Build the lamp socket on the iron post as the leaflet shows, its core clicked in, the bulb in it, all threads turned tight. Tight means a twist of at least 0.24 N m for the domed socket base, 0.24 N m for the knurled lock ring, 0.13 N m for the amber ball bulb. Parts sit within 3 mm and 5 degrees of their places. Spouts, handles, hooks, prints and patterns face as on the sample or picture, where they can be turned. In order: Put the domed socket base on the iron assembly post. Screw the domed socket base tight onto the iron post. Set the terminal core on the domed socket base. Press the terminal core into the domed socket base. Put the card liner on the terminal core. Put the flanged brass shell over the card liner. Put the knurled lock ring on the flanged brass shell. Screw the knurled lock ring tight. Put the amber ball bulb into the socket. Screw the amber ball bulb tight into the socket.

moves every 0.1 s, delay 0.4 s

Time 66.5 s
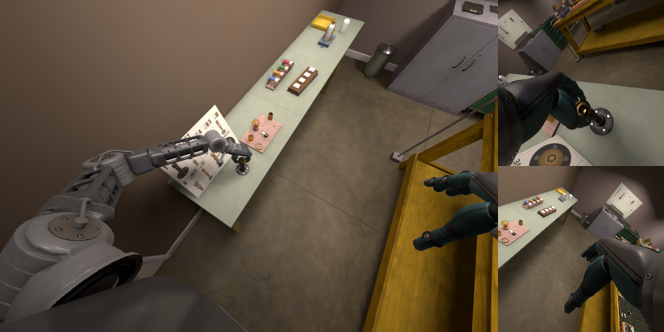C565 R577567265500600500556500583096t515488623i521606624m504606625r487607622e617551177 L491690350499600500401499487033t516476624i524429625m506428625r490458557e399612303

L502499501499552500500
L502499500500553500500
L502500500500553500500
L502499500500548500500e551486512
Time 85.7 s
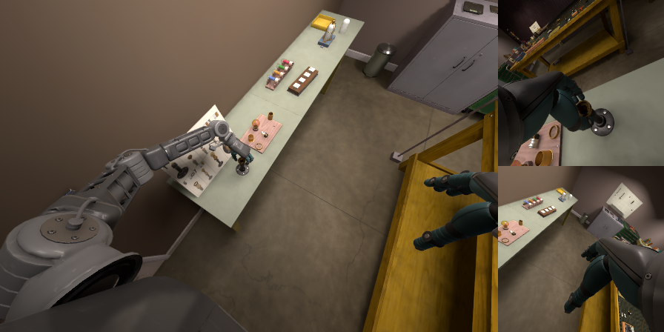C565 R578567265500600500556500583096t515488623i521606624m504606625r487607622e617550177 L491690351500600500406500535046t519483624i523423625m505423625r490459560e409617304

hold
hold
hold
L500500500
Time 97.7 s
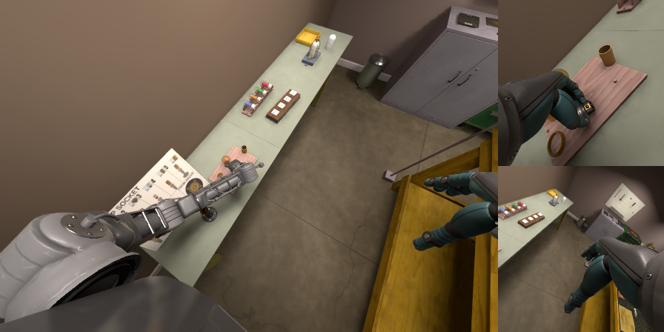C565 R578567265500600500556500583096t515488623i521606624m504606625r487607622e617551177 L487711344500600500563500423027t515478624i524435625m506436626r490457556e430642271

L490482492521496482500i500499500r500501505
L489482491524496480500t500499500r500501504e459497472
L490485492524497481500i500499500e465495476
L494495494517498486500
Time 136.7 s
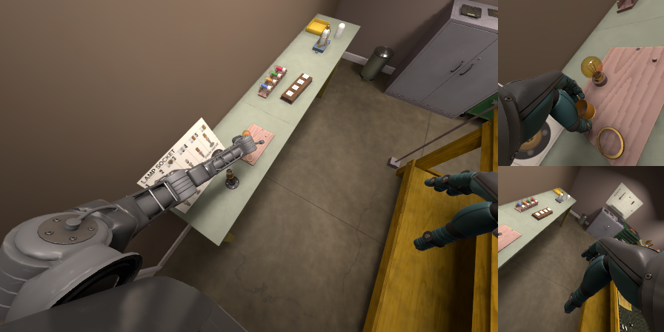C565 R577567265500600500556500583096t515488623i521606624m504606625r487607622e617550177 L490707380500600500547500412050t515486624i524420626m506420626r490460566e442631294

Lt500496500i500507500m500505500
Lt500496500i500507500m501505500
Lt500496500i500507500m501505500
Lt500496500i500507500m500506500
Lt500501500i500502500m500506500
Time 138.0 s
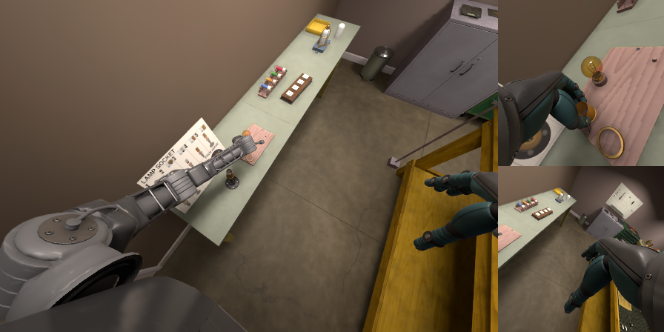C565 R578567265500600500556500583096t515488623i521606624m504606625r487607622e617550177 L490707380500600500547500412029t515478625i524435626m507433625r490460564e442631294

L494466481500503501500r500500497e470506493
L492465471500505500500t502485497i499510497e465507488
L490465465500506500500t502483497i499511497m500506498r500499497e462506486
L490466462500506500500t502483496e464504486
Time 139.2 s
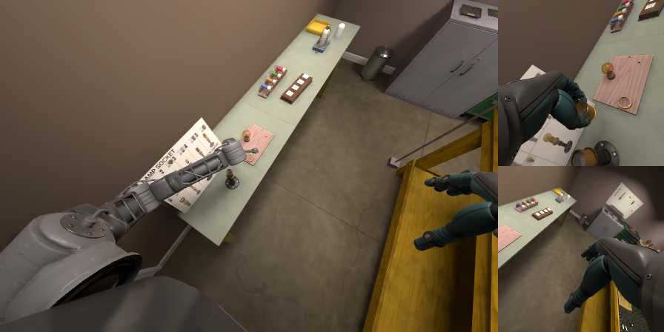C565 R578567265500600500556500583096t515488623i521606624m504606625r487607622e617550177 L483672349500600501532501405028t515477625i525435626m506434625r490458556e411634284

L496517482
L499522493500501500500
L500518499
hold
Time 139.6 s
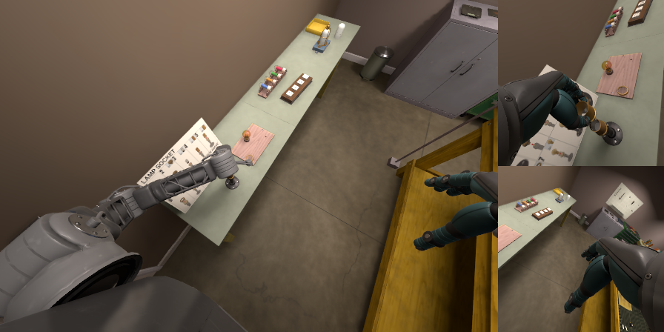C565 R577567265500600500556500583096t515488623i521606624m504606625r487607622e617550177 L479662333500600501524501403028t515477625i525435626m506434625r490458556e402632279

hold
hold
hold
hold
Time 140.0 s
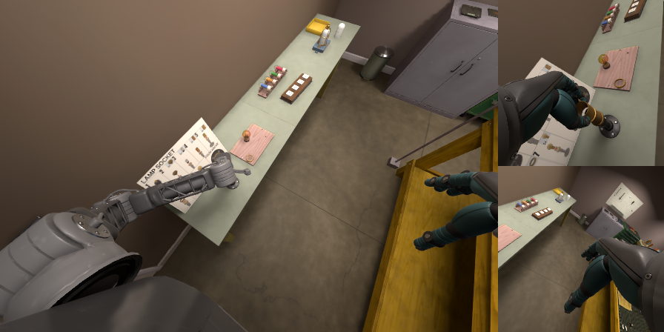C565 R578567265500600500556500583096t515488623i521606624m504606625r487607622e617550177 L478670330500600501523501403028t515477625i525435626m506434625r490458556e398632276

hold
L501502500500500498500
L501503501501500496500
L500504501t503484496i498512496r499499500
L499503501
L499503501
L499504501
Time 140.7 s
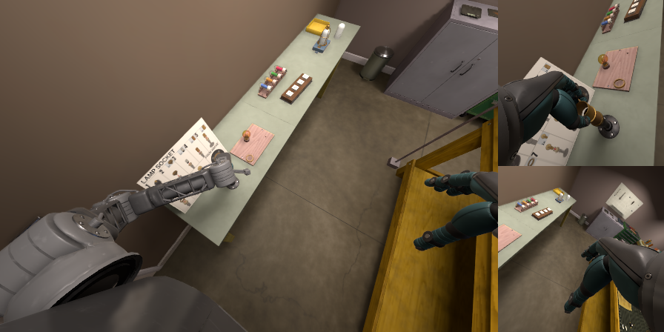C565 R578567265500600500556500583096t515488623i521606624m504606625r487607622e617550177 L479670330502600501523500403028t515477625i525435626m506434625r490458556e398632275

L499504501
L500504500
L500503499
hold
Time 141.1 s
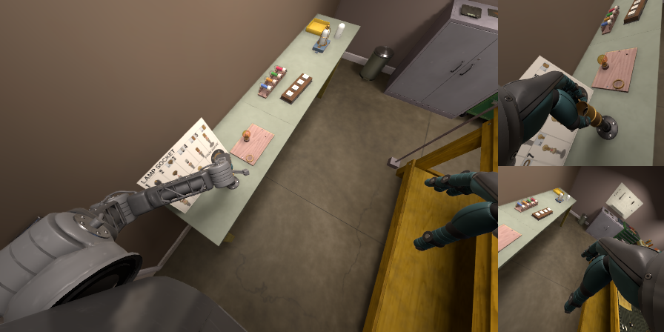C565 R577567265500600500556500583096t515488623i521606624m504606625r487607622e617550177 L479671330503600502523501403028t515478624i525436626m506434625r489457556e397632274

hold
hold
hold
hold
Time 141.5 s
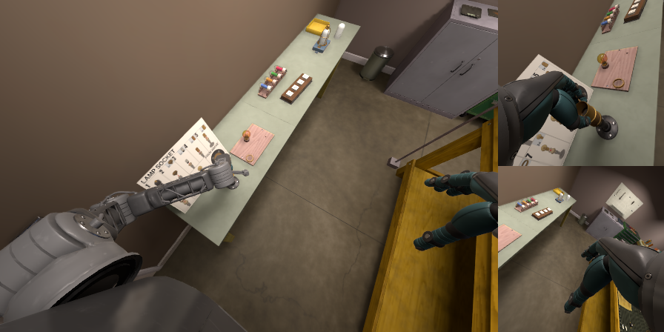C565 R578567265500600500556500583096t515488623i521606624m504606625r487607622e617550177 L478673330503600502523501403028t515478624i525436626m506434625r489457556e397632274

L500504500
L500508500
L500512500
L500512500
L500512500
L500510500
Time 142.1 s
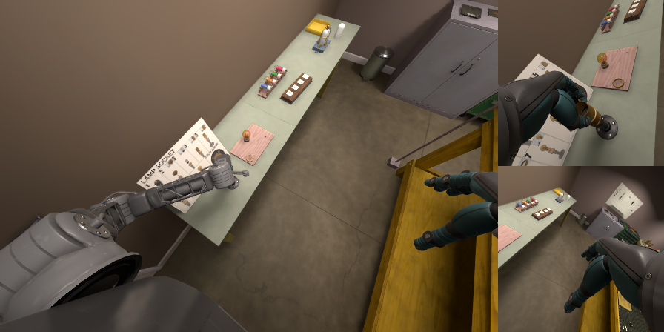C565 R578567265500600500556500583096t515488623i521606624m504606625r487607622e617550177 L478674330503600502523501403028t515478624i525436626m506434625r489457556e397632274

L500508500
L500505500
L500504500
L500503500t501483497i497511497m500504499
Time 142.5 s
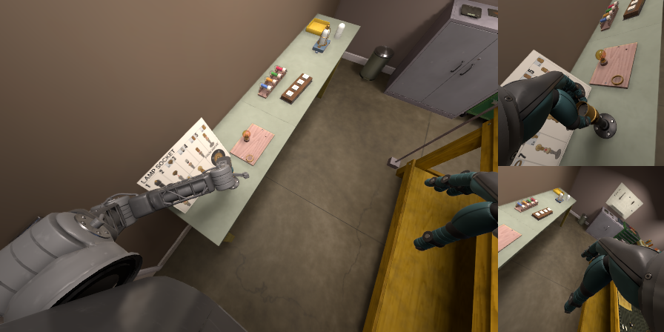C565 R578567265500600500556500583096t515488623i521606624m504606625r487607622e617550177 L478679330503600501523501403028t515478624i525436626m506434625r489457556e397632272

hold
hold
hold
L500500500500502500500t501487497i499509497
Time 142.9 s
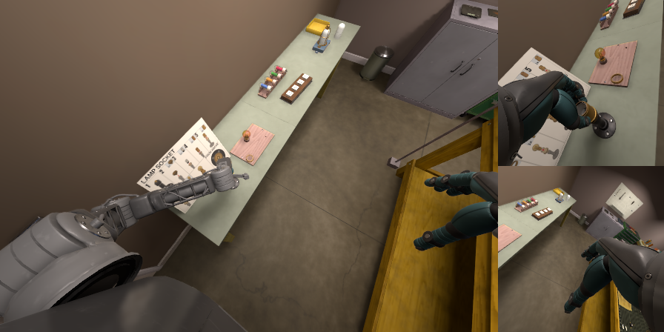C565 R578567265500600500556500583096t515488623i521606624m504606625r487607622e617550177 L478681330503600502523501403028t515478624i524436626m506434625r489457556e397633272

L500500500500504500500t501496499i500503499m500501499
L500500500501505500500t500501500i500499500m500499500
L500500500501505500500t500503500i500497500m500497500
L500500500500505500500t500505500i499495500m500495500
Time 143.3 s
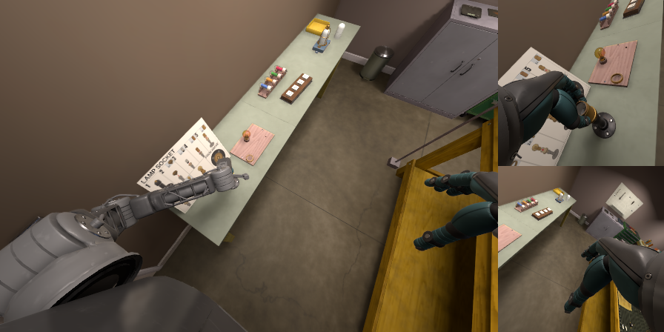C565 R578567265500600500556500583096t515488623i521606624m504606625r487607622e617550177 L478681330503600501523501403028t515478625i523435626m506434626r489457556e397633272

L499499500500504500500t500515500i500480499m500483500r500502504
L500490500500503500500t500510500i500484500m500485500r500501505e494494506
L501480501t500505499i500490499r501501505
L503468506500500500500m500498500r501501505
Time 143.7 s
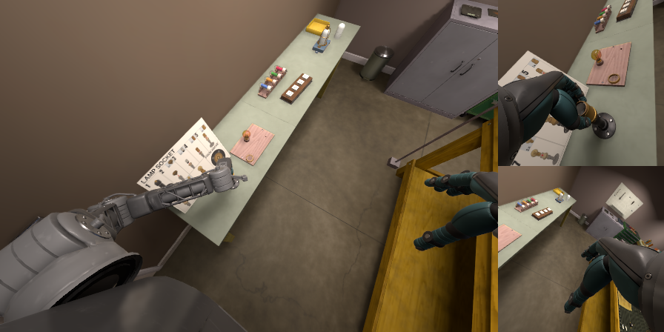C565 R578567265500600500556500583096t515488623i521606624m504606625r487607622e617550177 L478682330503600502515501401035t515481625i524432626m506431626r489457556e395631273

L507464510500498500500t500499500r500501504
L514482522500496500500r500501504
L521508532499495501500
L525524536499495501500
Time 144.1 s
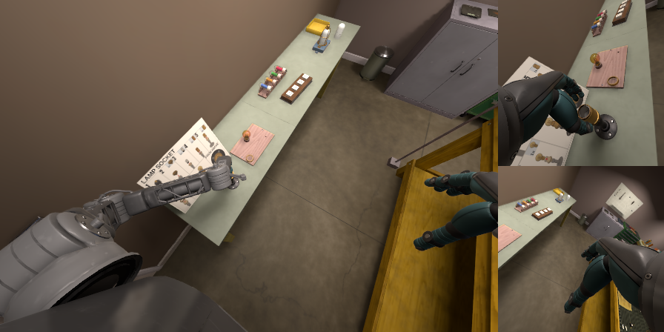C565 R577567265500600500556500583096t515488623i521606624m504606625r487607622e617550177 L478676331503600502512501401059t515491624i523416625m506416626r490458561e393629274

L524529535499495501500e538508515
L522531535500495501500
L522532535500495501500
L524532533500495501500
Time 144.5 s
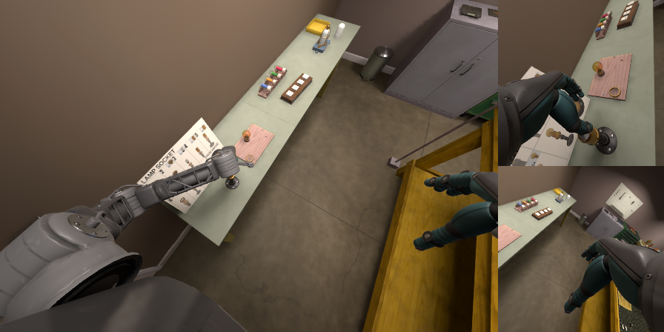C565 R578567265500600500556500583096t515488623i521606624m504606625r487607622e617550177 L486674343502600501519501402059t515490625i523416625m506417626r490460566e406633281

L523533532500495501500
L519535529500496501500
L515537523500497500500
L509532513501498500500
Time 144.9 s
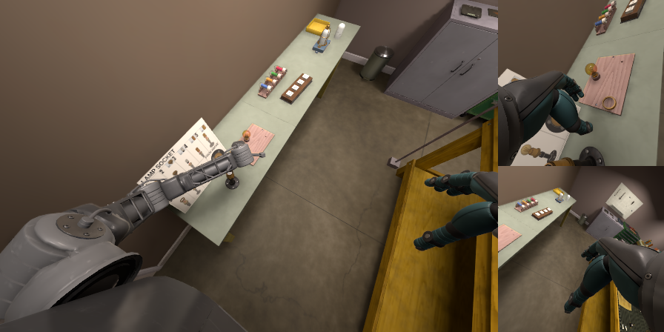C565 R577567265500600500556500583096t515488623i521606624m504606625r487607622e617550177 L494685356500600500525500403058t515490625i523416625m506417626r490460566e418635285

L503524504
L500514500
hold
hold
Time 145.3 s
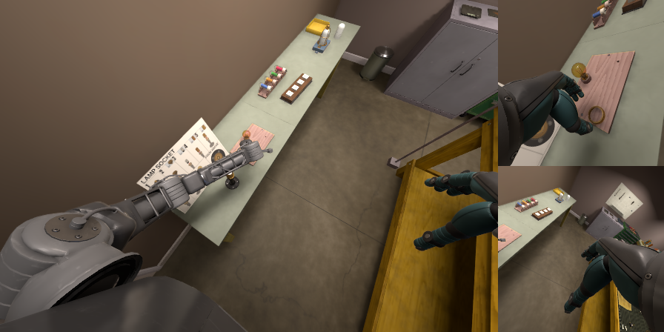C565 R578567265500600500556500583096t515488623i521606624m504606625r487607622e617550177 L502701368499600500531500405058t515490625i523416625m506417626r490460566e438634290

hold
L499500500
hold
hold
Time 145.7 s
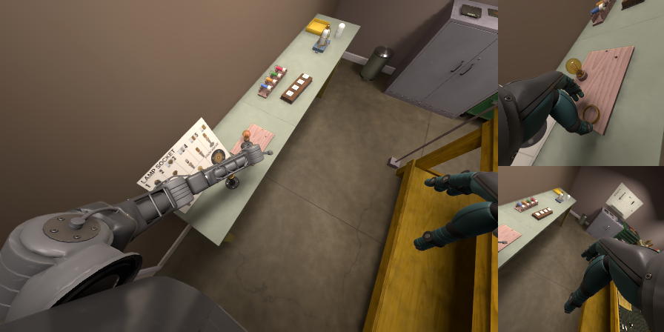C565 R577567265500600500556500583096t515488623i521606624m504606625r487607622e617550177 L502704368499600501531501405058t515490625i523416625m506417626r490460566e440634289

hold
L501509498
L501518497
L502520497
L501516499
L500509501
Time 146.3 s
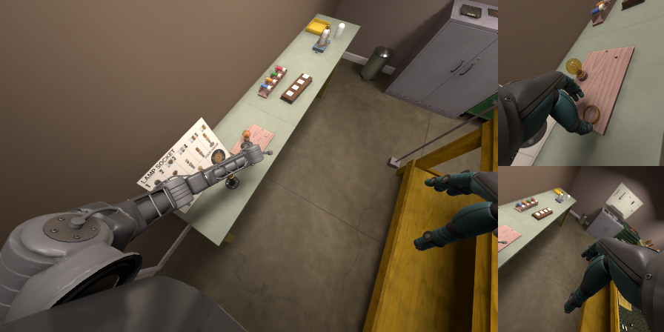C565 R578567265500600500556500583096t515488623i521606624m504606625r487607622e617550177 L502704368499600501531501405058t515490625i523416625m506417626r490460566e439634289

hold
L500502499
Lm501498500
Lt501496500i500505500m501505500
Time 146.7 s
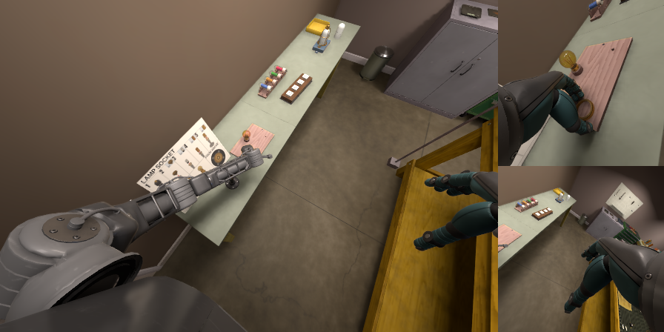C565 R578567265500600500556500583096t515488623i521606624m504606625r487607622e617550177 L502712367499600501531501405058t515490625i523416625m506417625r490460566e442634289

hold
Lt501496500i500505500m500505500
Lt500495500i500505500m500505500
Li500505500m500505500
Lm500505500
Lt501495500i500505500m500505500
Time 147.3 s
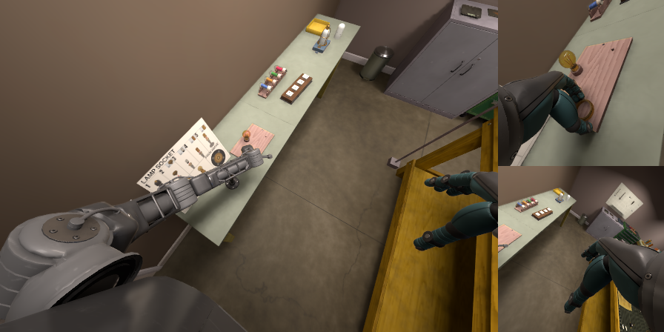C565 R577567265500600500556500583096t515488623i521606624m504606625r487607622e617550177 L502712367499600501531501405054t515489625i523421625m507421625r490460566e443634289

Lm500505500
Lt501495500i500504500m500505500
Lt500494500i500505500m500505500
Lt500499500m499500500
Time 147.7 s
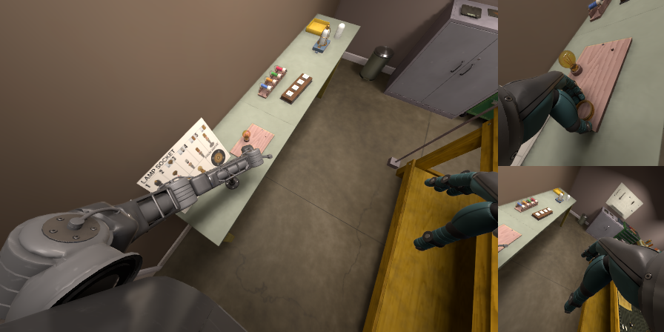C565 R578567265500600500556500583096t515488623i521606624m504606625r487607622e617550177 L502712367500600501531501405047t514487625i523425625m507426625r490460566e443634289

Lt500498500i501500500m500501500
Lt501492499i500502499m500503499r500500499
Lt501486498i499504499m500506498r500500497
L500501499t501482497i499507498m500508497
L499494499r500500497
L499485499i499508499m500508498r500500497e491499503
L498475498500499500500
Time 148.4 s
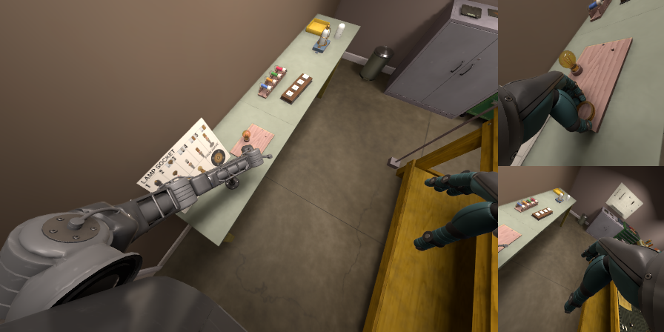C565 R578567265500600500556500583096t515488623i521606624m504606625r487607622e617550177 L502712367500600501531501405041t515486625i524429625m506430625r490460566e443634289

L495467496500497500500r500500497
L491462489499495500500
L488459484499494500500r500499497
L486457480500493500500
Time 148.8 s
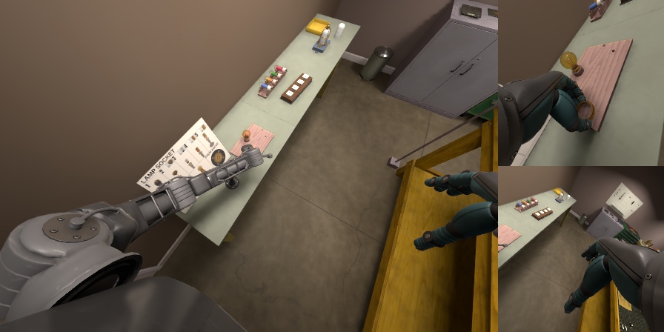C565 R577567265500600500556500583096t515488623i521606624m504606625r487607622e617550177 L502708367499600501531501405039t515484624i524430625m507431625r490460561e439634289

L485457479500492501500
L485459479500492501500r500499498e484501497
L486462481500492500500
L489470485499494500500
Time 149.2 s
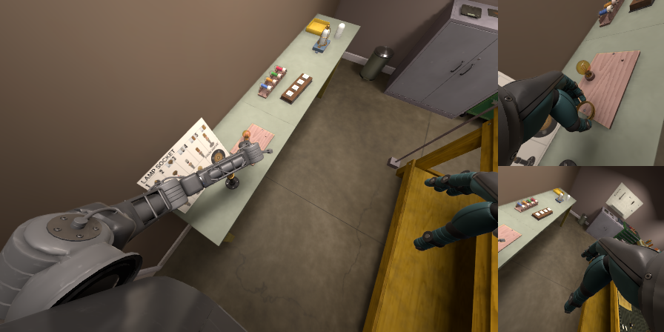C565 R578567265500600500556500583096t515488623i521606624m504606625r487607622e617550177 L499694363500600500537500407039t515484624i524430626m507431625r490459559e433635288

L493480490499496501500
L497490495
hold
hold
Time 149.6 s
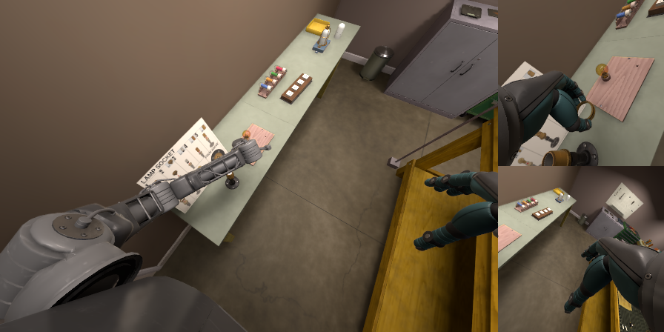C565 R577567265500600500556500583096t515488623i521606624m504606625r487607622e617550177 L493675353500600501548501412039t515484624i524430626m507431625r490458556e425636285

hold
L500500500
B491500500
B475500500
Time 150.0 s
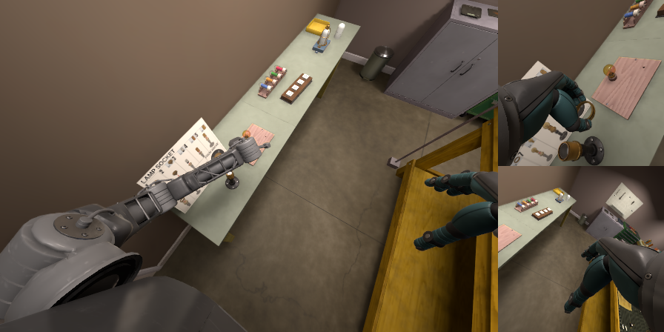C565 R578567265500600500556500583096t515488623i521606624m504606625r487607622e617550177 L491671351499600500550501413039t515484624i524430626m507431625r490458556e425636285

B460499499
B452498499
B453498499
B464499500
B481499500
